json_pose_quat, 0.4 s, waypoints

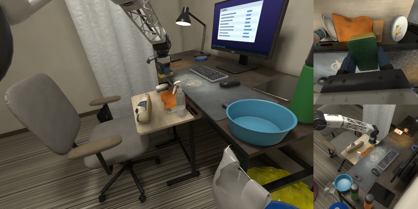R 549 980 206, 0 0 -100, -15 99 0, 54. Camera 318 62 501, 12 86 -49, 96 -23 -16
{"arm": {"position": [0.549, 0.980, 0.206], "rotation": [0.001, -0.074, 0.997, 0.002], "gripper": 0.054}}

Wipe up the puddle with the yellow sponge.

{"arm": {"position": [0.464, 1.018, 0.205], "rotation": [0.002, 0.197, 0.980, 0.001], "gripper": 0.048}}
